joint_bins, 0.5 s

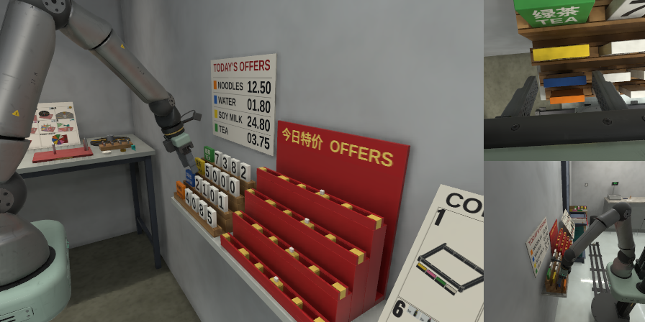R joints -20 18 6 115 -20 31 41, 515 189 120, 34 0 -94, 1 -100 0, 69. Torso joints 504. Base. Camera 184 -683 408, 50 82 -28, 85 -52 0

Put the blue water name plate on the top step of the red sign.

124 136 124 132 121 116 136 159 128 128 128 128
